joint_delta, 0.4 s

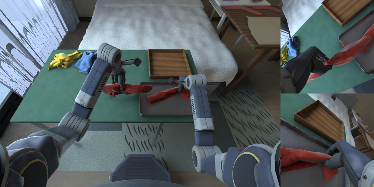R joints 23 18 -23 86 2 -68 8, 530 -245 821, 0 0 -100, 99 -13 0, 3, tips 15 32 125, 21 52 126, 4 50 126, -13 47 122, -28 49 109. L joints 9 40 -35 87 17 -107 28, 472 95 917, -37 0 -93, -93 0 37, 0, tips 15 -35 126, 23 -51 126, 4 -50 125, -13 -48 122, -28 -49 109. Torso joints 600. Base. Head 0 57. Camera 72 0 1452, 56 0 -83, 0 -100 0

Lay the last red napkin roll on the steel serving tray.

R524502502498571504384497t500503499i500498499m500499499r500501500l500500500 L500500500500500499500500t503472489i497513495m500505498r500501500l500500500 B500500500
